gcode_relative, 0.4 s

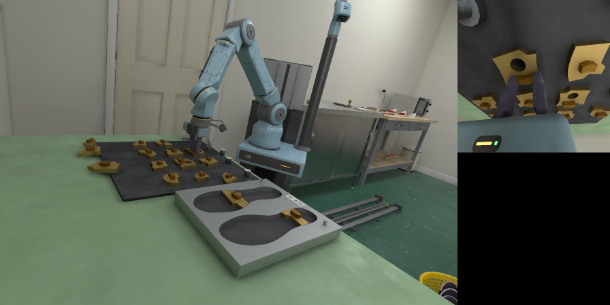R 516 -176 35, 0 0 -100, 51 86 1, 26. Camera 1356 172 336, -92 -25 -31, -31 94 17

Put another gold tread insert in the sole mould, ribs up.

G91 G1 X1.0 Y1.4 Z11.0 A0.0 B0.0 C0.0 S0.4
